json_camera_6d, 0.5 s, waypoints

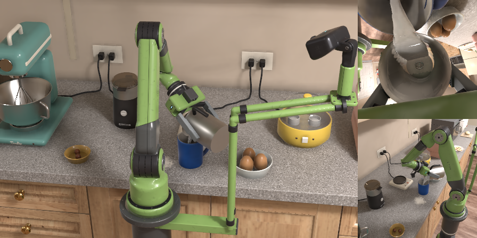R 84 35 1739, 57 78 -26, 74 -35 58, 88. Camera 1076, -2 -86 -51
{"arm": {"position": [0.084, 0.035, 1.739], "rotation": [-0.358, 0.519, 0.777, 0.739, -0.352, 0.575], "gripper": 0.088}}

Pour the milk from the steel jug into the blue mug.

{"arm": {"position": [0.078, 0.024, 1.740], "rotation": [-0.257, 0.643, 0.722, 0.739, -0.350, 0.576], "gripper": 0.079}}
